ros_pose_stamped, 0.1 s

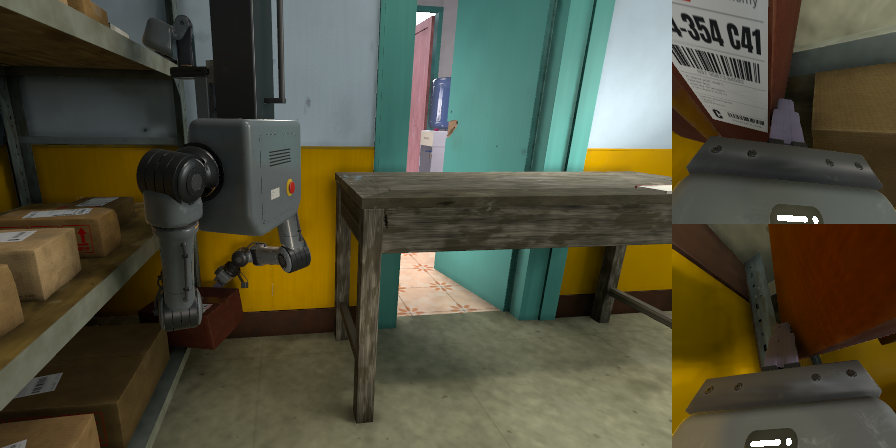R 389 -361 131, 61 16 -77, -11 99 12, 0. L 390 -115 134, 27 -18 -95, 4 98 -18, 0. Base. Camera -471 882 827, 25 -93 -26, -97 -26 2
right_pose: {position: {x: 0.3889, y: -0.3606, z: 0.1311}, orientation: {x: -0.033, y: 0.941, z: 0.074, w: 0.328}}
right_gripper: {position: 0.0000}
left_pose: {position: {x: 0.3899, y: -0.1148, z: 0.1342}, orientation: {x: 0.008, y: 0.986, z: -0.093, w: 0.135}}
left_gripper: {position: 0.0000}
base: {forward: 0.0000, left: 0.0000, turn_left: 0.000}

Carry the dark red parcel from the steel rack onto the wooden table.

right_pose: {position: {x: 0.3611, y: -0.3531, z: 0.1398}, orientation: {x: -0.060, y: 0.935, z: 0.104, w: 0.335}}
right_gripper: {position: 0.0011}
left_pose: {position: {x: 0.3473, y: -0.1395, z: 0.1461}, orientation: {x: -0.015, y: 0.984, z: -0.105, w: 0.145}}
left_gripper: {position: 0.0003}
base: {forward: 0.0000, left: -0.0001, turn_left: 0.000}
